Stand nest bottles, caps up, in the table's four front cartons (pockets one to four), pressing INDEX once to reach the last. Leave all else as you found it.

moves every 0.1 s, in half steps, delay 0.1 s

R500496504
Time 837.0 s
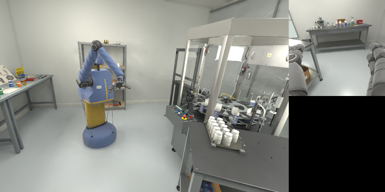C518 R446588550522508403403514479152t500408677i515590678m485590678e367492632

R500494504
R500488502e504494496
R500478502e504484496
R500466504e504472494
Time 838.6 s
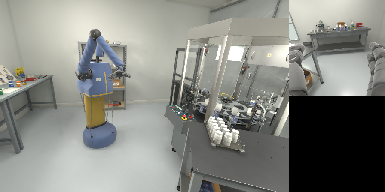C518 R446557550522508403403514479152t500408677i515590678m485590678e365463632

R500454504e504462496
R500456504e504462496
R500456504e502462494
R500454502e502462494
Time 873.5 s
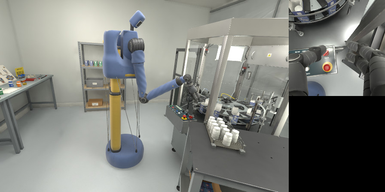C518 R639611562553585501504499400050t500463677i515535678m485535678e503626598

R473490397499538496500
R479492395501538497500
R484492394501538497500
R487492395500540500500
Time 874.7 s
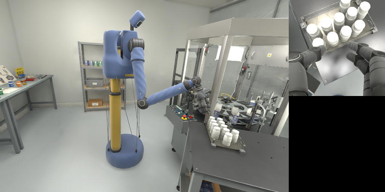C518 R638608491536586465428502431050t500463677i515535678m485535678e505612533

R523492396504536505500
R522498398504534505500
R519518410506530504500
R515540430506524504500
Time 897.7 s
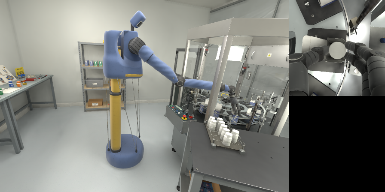C518 R750638566541591494478504403038t500469677i515529678m485530678e594568592

Rt500494500i500506500m500506500
hold
hold
hold
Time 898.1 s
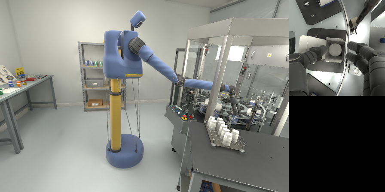C518 R750638566541591494478504403049t500464677i515535678m485536678e594568591

hold
R496496499t500498500
R497494497
R496488495
R494476496
R492456494497500497500
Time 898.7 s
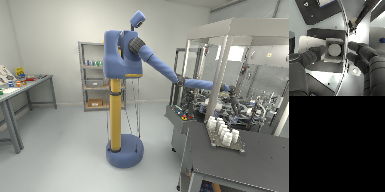C518 R750637565541591494478504403051t500462677i515535678m485536678e594568591

R489434493494500494500t500501500
R472418497493500492500e474534490
R446418503493498492500
R418442514496498493500
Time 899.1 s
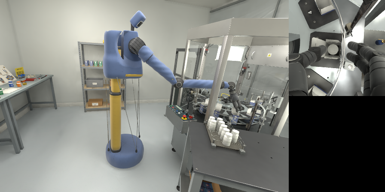C518 R746623564545589491478501402050t500463677i515535678m485536678e586579590

R401468526498500494500
R393484533499500496500
R393488533499500496500
R392488531
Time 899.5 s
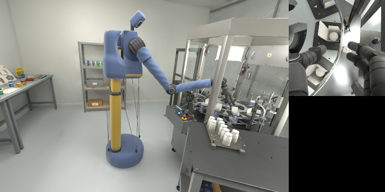C518 R726616569550586490479500402050t500463677i515535678m485536678e567597589

R390488531499500498500
R390488531499500498500
R390492531499500498500
R392496535499500498500
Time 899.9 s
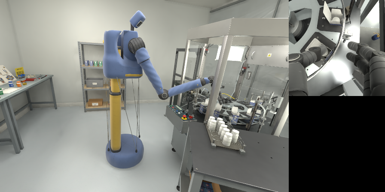C518 R703614576552584489478500402050t500463677i515535678m485536678e549609581

R395502538499498498500
R396510542
R398520544500496500500
R401526545499494498500
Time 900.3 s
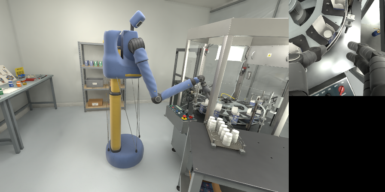C518 R681615584554583489480500402050t500463677i515535678m485536678e531616571

R400532549
R403532552500494500500
R408530553502494499500
R409530557503494501500
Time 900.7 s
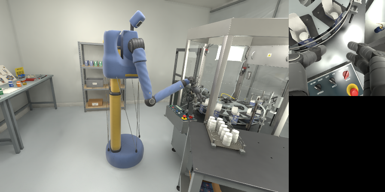C518 R661622595556582491484500401050t500463677i515535678m485536678e514620563

R410530561503496501500
R414528564504496501500
R415528568507496502500
R418526573507494502500
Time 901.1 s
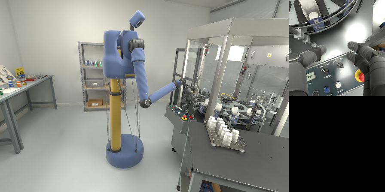C518 R643629607557582495487503401050t500463677i515535678m485536678e504620552

R421524574509494501500
R424524577509496503500
R425524579509496503500
R426528577509496503500
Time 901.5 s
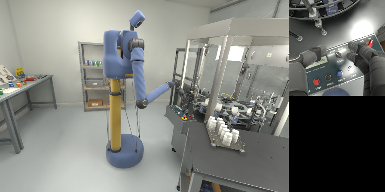C518 R626635623556583501490508401050t500463677i515535678m485536678e499619547

R428534576509496503500e444516527
R437548565507496502500e430520537
R450558546e409526557
R462554531503498501500e405528569
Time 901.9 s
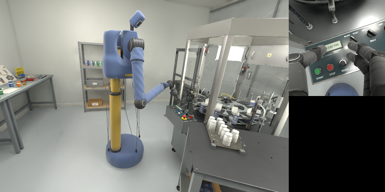C518 R613645637554584507492513401050t500463677i515535678m485536678e489621551

R475538519e426518549
R488518508e455510529
R496504501e478504516
Re488502508
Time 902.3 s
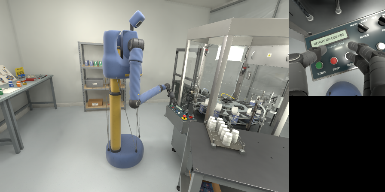C518 R608652640554584508492514401050t500463677i515535678m485536678e481623556

hold
R497498503
R497508503
R497520503500502500500
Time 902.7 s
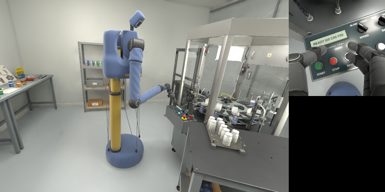C518 R609653640554584508492514401050t500463677i515535678m485536678e480623556

R496528501
R496530501
R497526503e456506533
R496522501e468504523
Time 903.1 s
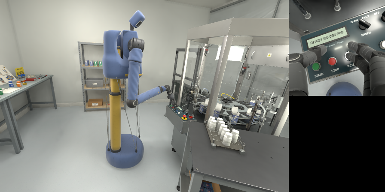C518 R608659640553584507492514401050t500463677i515535678m485536678e472625564

R500512500e478502516
Re486502509
R499492503
R497478505
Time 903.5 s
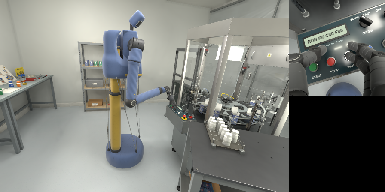C518 R608661640554584507492514401049t500463677i515535678m485534677e471625565

R499454504
R499432503e564490452
R499426490
R500426481
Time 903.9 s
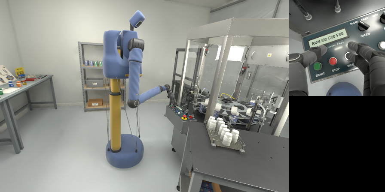C518 R609651640554584507492514401050t500463677i515535678m485535678e485622553

R503428470498502501500
R507438445496504501500
R513448416496506501500
R509456405497506503500
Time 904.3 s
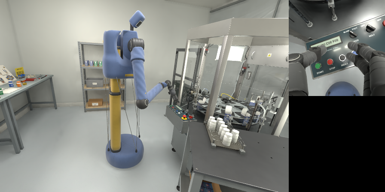C518 R611638629555584505489513401050t500463677i515535678m485535678e498615536

R510462400496508501500
R513468397496508499500
R516470394493508498500
R518472393493510498500
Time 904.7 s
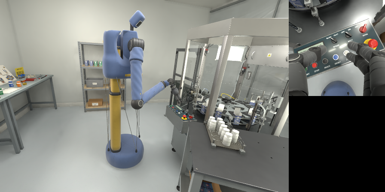C518 R613631608554584502485511402050t500463677i515535678m485535678e483619544

R520470393493510498500
R516470394494510500500
R516468394494508500500
R516468394493508498500
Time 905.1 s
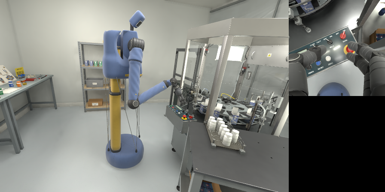C518 R617625585554584496479508403050t500463677i515535678m485535678e479621550

R515468396493510498500e509504508
R516468394494510500500e519498494
R516468394494510500500e524498496
R518468393494510500500e530496488
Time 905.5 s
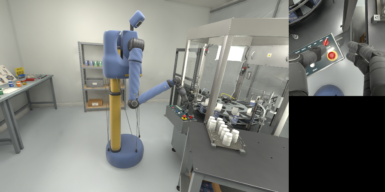C518 R620619562553584491474506404050t500463677i515535678m485535678e481623554

R521468396494512500500e534490470
R523470396496518501500e541482451
R527472396496522501500e544474433
R532476399497526503500e546466416
